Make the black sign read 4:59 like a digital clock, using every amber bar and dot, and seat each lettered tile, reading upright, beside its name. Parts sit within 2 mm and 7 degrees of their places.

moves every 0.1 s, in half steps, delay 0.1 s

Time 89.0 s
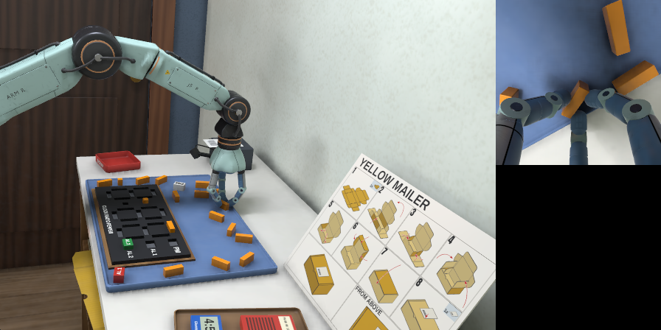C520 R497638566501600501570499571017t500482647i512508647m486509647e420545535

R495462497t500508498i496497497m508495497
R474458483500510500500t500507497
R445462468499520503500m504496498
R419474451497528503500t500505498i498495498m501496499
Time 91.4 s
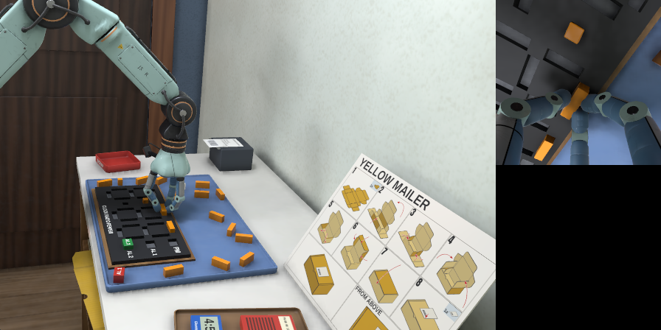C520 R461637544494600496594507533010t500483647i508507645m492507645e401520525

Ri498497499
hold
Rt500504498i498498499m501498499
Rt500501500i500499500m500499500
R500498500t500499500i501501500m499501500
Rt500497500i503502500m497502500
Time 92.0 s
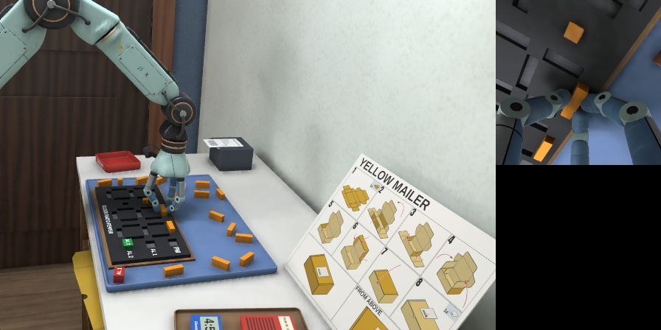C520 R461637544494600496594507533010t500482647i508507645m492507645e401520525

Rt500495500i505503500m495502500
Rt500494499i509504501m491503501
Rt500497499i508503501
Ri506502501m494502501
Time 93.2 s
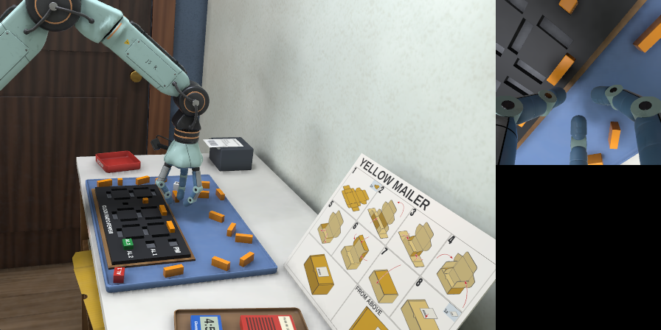C520 R474630545497600497582504557030t500477647i520512647m481512647e407525525

R592506505506444494500
R573512505505456496500
R547518503503470497500
R523512501
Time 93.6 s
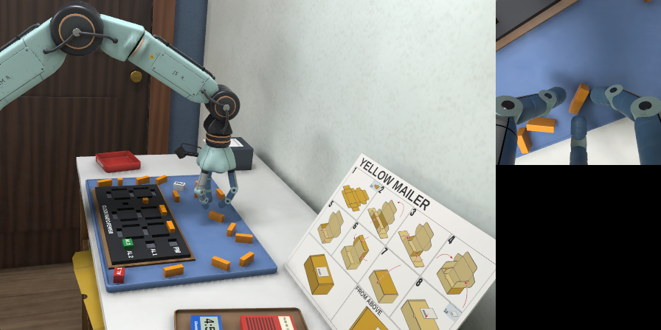C520 R491631547500600500558500582030t500477647i520512647m480512647e415534526

R506504500501496497500
hold
hold
R501510502
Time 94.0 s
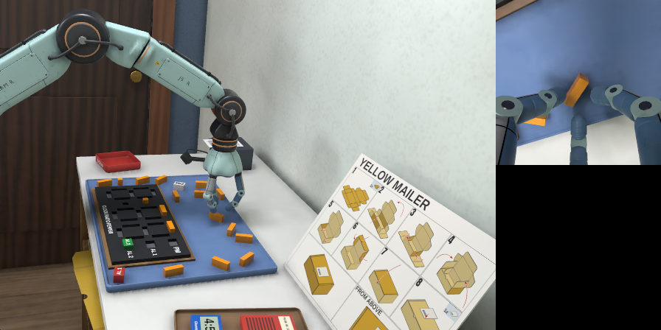C520 R494633547501600501552499585030t500477647i520512647m480512647e417536526

R499522503
R499522503
R500516500t500505500i495497500m504497500
R500512500
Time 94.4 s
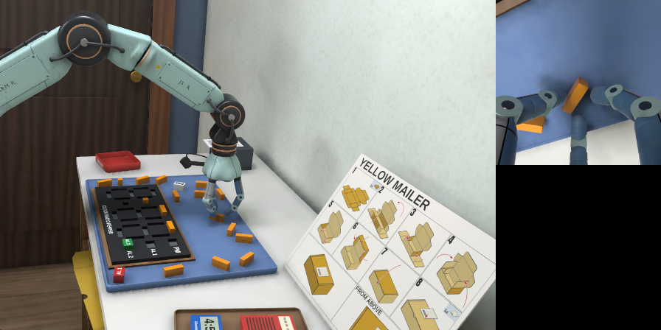C520 R494636547501600501552499585030t500477647i520512647m480512647e417537526

Rt500505500i495497500m504497500
Rt500505500i494497499m504497500
Rt500505500i495497499m504497500
Rt500500499i499499500m505497500
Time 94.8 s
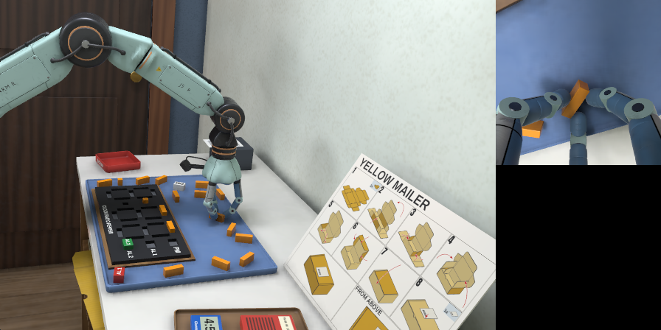C520 R494638547501600501552499585019t500482647i515509647m485509647e418538526

Rt500503499i498498499m503498499
R500498500t500506497i494496497m505497497
R500480500m503497497
R496462499498502501500t500507497i495495497
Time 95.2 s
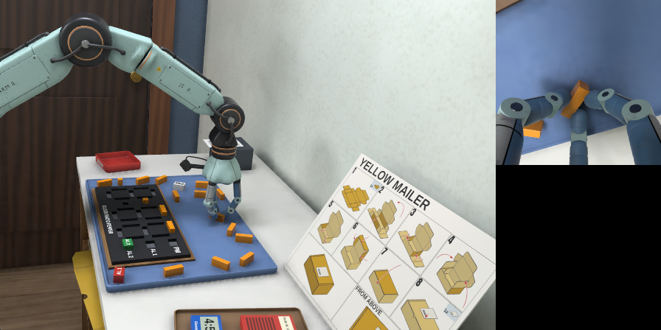C520 R494638547501600501552499585014t500483647i512508647m489508647e418538526

R473458496498512501500t500506498i498495499
R446464490499522503500i499495499m501496499
R420476486497532503500
R404488483497540503500i497497498m503497499
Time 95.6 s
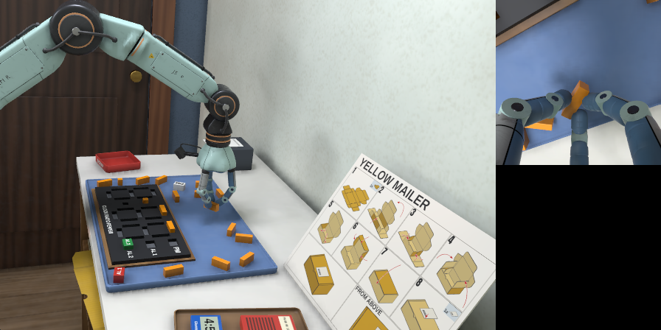C520 R486629546501600500562500579012t500483647i510507646m489507646e409527525

R398494483497544505500
R396498484496544506500
R395502482496544506500
R400506482497542505500
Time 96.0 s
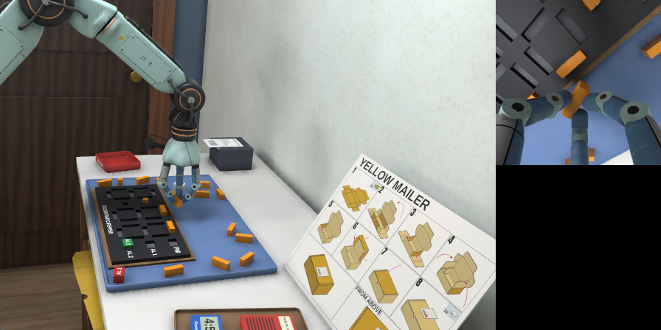C520 R466628542498600498582503557012t500484647i509508646m490508646e398518523

R424512485497532505500
R451518491499520504500
R476524497499510504500
R493524498499504503500
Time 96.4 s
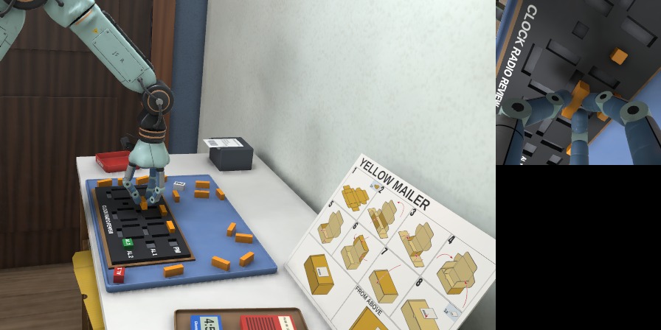C520 R448632539495600498594506535012t500484647i509508646m490508646e390512521

R500516500
hold
hold
R500500500
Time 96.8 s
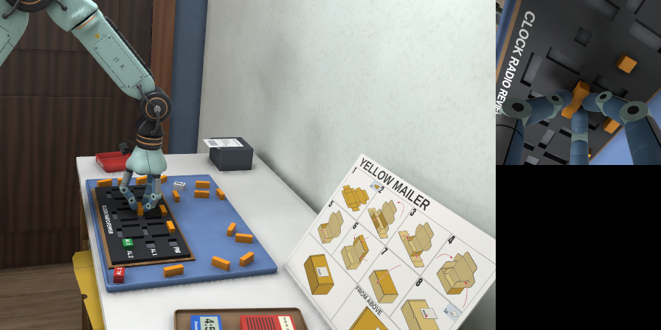C520 R448634539494600497594507534012t500484647i509508646m490508646e392513521

hold
R499500498503498497500
R499502498504496494500
R499506498
R500510500502500499500
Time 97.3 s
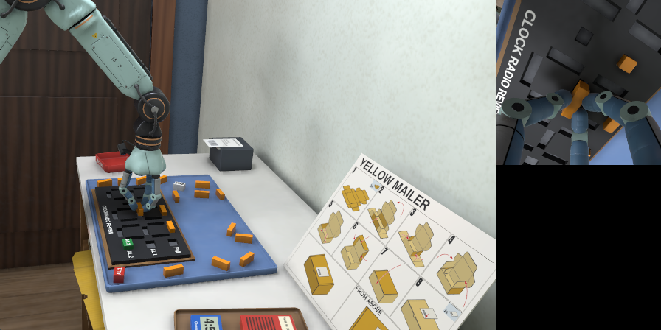C520 R447635539496600499593504536012t500484647i509508646m490508646e391512520

R500512500
R500512500
hold
hold
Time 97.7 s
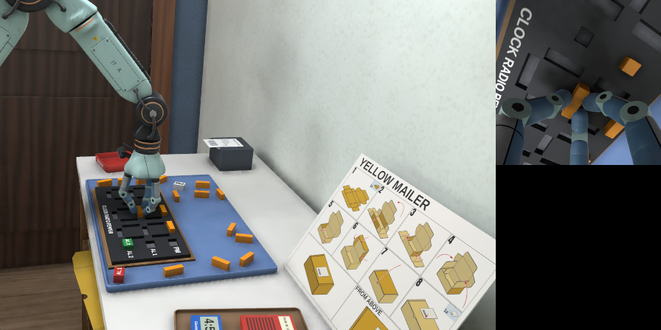C520 R448637539496600500593504536012t500484647i509508646m490508646e392513521

Rt500504498i499496498
R500500500t500501500i500499500m501499500
Rt500499500i501501500m499501500
Rt500497500i503502500m497502500
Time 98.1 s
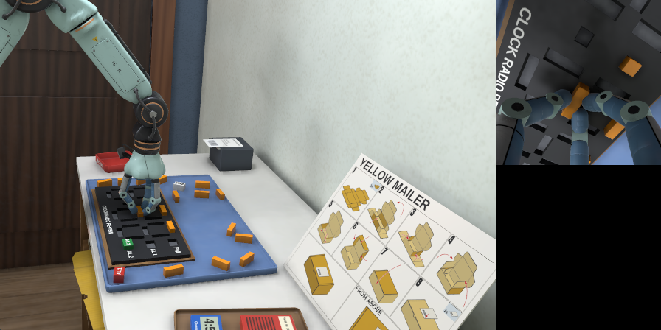C520 R448637539496600499593504536012t500483647i510508646m490508646e392513521

Rt500495500i504502500m495502500
Rt500493499i509503500m491503500
Ri508502501
Rt500499500m493502501
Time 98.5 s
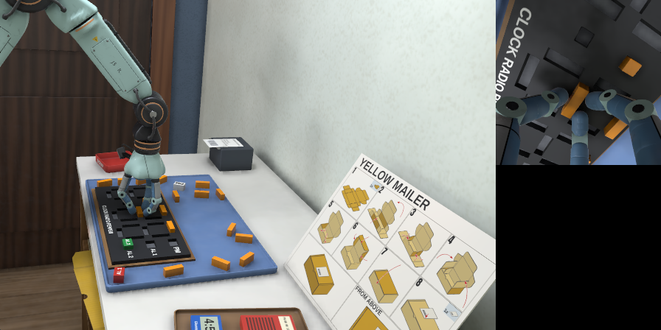C520 R448637539496600500593504536022t500478647i514510646m486510646e392513521

R500496500t500501500m495502501
R500482500i502501501m497501501
R501468504m499500501
R513472525m501499500
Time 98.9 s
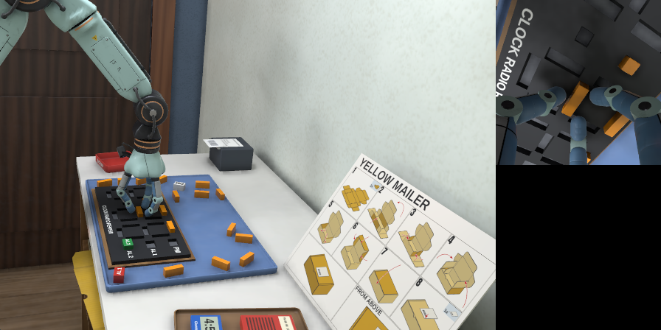C520 R448635539496600500593504536031t500477647i519511647m479512646e391512520

R529482549499502498500
R543490574501504496500
R553496590
R554502594501502496500
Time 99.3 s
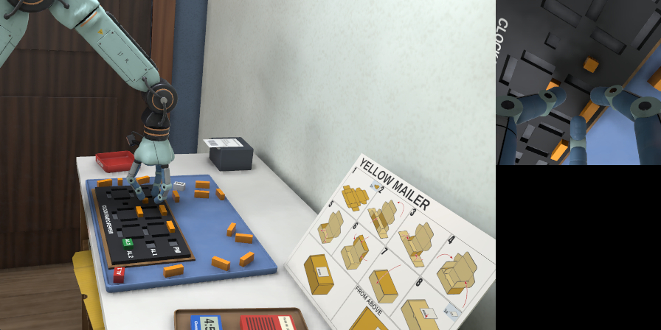C520 R455630552498600500594502534030t500477647i520512647m480511647e395516526

R553506592503504495500
R540512571
R526518546501502497500
R514512523
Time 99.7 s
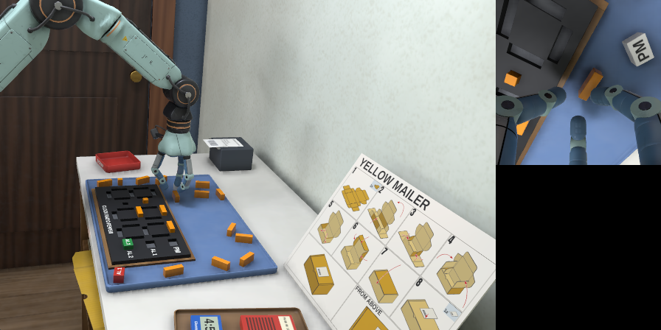C520 R464632568500600500595500532030t500477647i520512647m480511647e401522533

R504504507501500497500
hold
hold
R499510498502498499500
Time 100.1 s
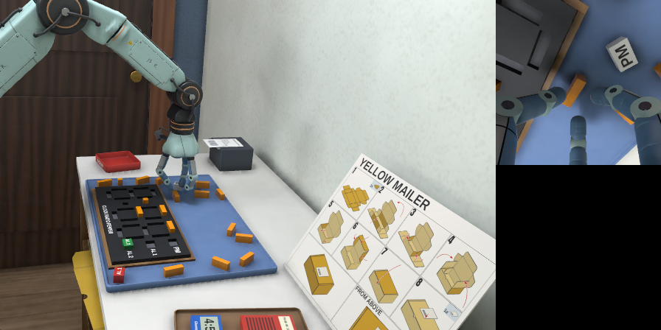C520 R466633571501600500595499532030t500477647i520512647m480511647e402524535

R497520499
R497522499500498500500
R500518500t500505500i495497500m504498500
R500510500
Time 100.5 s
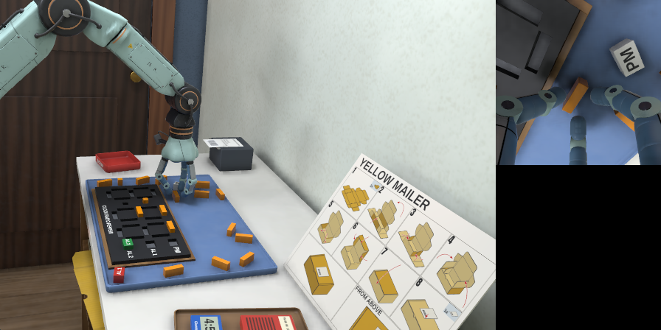C520 R465637571501600501594499533030t500477647i520512647m480511647e403525535

R500504500t500505500i495497500m504498500
R500502500t500505500i495497500m504498500
Rt500505500i495497500m504498500
Rt500499500i499499499m504497500
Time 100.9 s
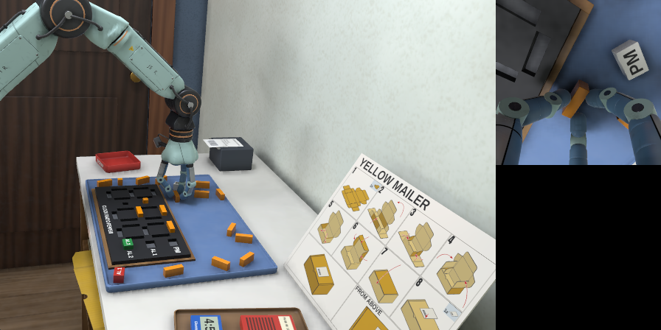C520 R465638571501600501594499533018t500483647i514509647m485509647e404525535

Rt500499500m505497500
R502498499m505496499
R500480500t500501499m505496499
R496462499t500503499i500499500m502498499
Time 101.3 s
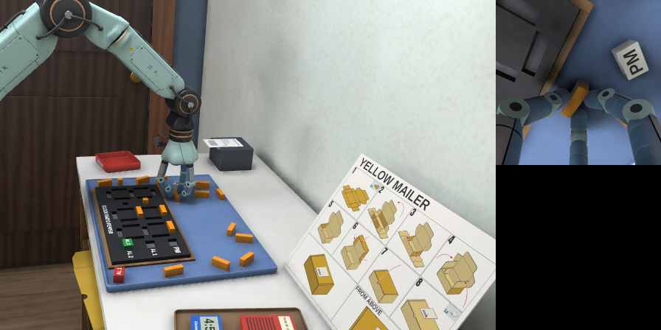C520 R466637571501600501594499533015t500481647i513508646m489507647e403525535

R478458497t500507497i495497498m504497497
R456466495499500503500m504497497
R436478492497498505500i495497498
R421492490498498507500i498497499m503495498
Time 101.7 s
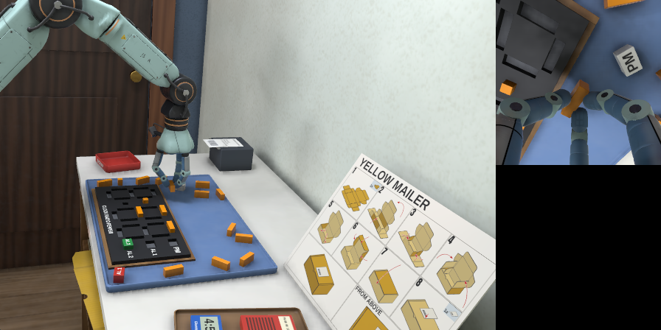C520 R461630570501600501594499533012t500483647i511507646m491507646e398520533

R417500490498500507500i498497499m504496498
R418504489498500507500m503496498
R436508492498498507500
R458514495
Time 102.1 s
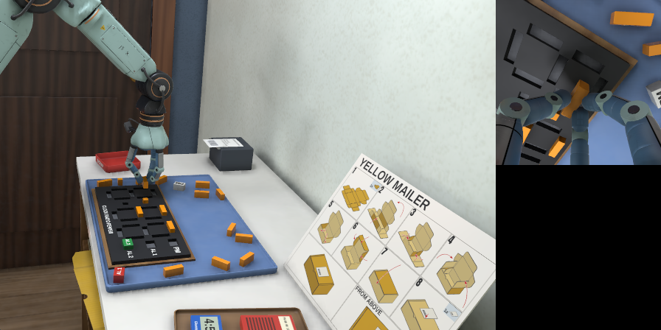C520 R441630568496600499594504534011t500483647i510507646m492507646e388512530

R480522498499500503500
R496524499
R500516500
hold
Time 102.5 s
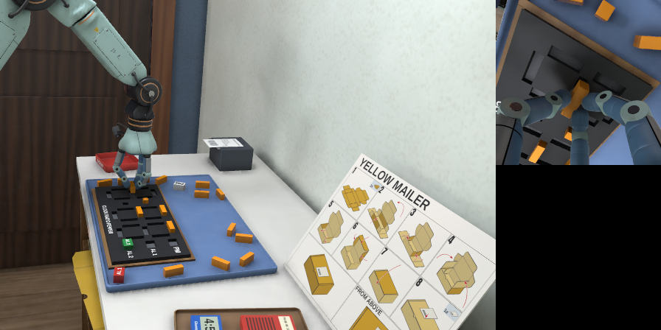C520 R437634567495600499594505534011t500483647i510507646m492507646e388513530

hold
hold
R500500500499498498500
R500502500501496496500
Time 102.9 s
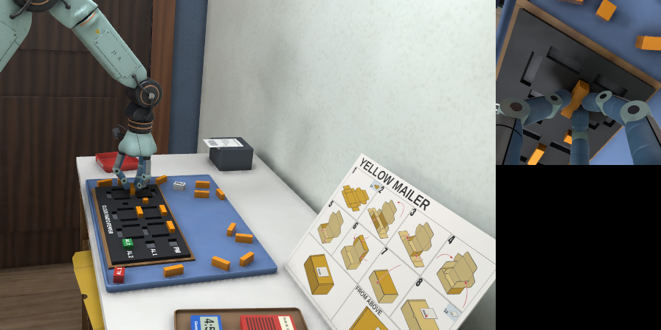C520 R437634567495600498594505535011t500483647i510507646m492507646e389513531

R500506500
R500510500
R500512500
R500512500
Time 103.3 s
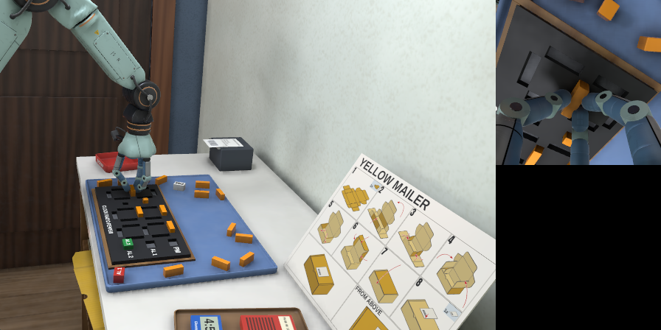C520 R437636567497600499593504536011t500483647i510507646m492507646e389513531

R500508500i498496498
hold
hold
R500500500t500503499i499498499m501498499
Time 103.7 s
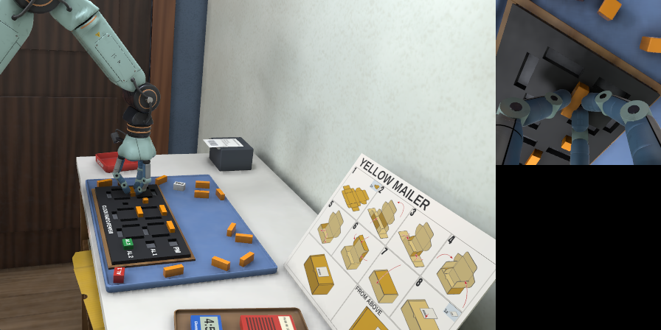C520 R437637567497600499593503536010t500483647i510507645m492507646e390514531

R500498500t500500501i500500501m500500501
Rt500498500i502501500m498501500
Rt500496499i504502500m496502500
Rt500493499i508504500m490505500
